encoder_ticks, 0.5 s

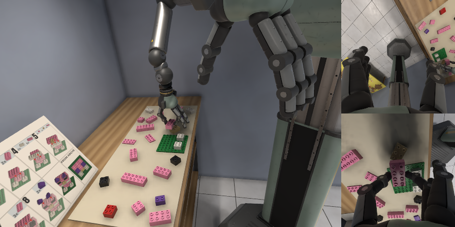R joints 19 96 -74 121 -38 -19 -16, 222 -474 84, 0 0 -100, -54 84 0, 27, tips 0 -23 145, 23 80 145, 0 22 146, -23 79 145. L joints 132 19 -110 114 -69 34 -86, 440 51 452, 0 0 -100, 0 -100 0, 126, tips 0 76 145, 23 -74 147, 0 -74 147, -23 -74 147. Torso joints 887. Base. Camera 673 204 555, -50 -73 -46, -79 60 -11
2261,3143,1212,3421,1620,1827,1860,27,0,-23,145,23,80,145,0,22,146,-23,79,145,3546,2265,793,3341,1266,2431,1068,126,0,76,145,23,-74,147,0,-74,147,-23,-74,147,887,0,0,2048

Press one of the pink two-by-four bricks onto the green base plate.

2293,2993,1267,3390,1483,1747,1876,12,0,-14,142,23,80,145,0,10,143,-23,79,145,3546,2265,794,3343,1266,2431,1070,126,0,76,145,23,-74,147,0,-74,147,-23,-74,147,887,0,0,2048
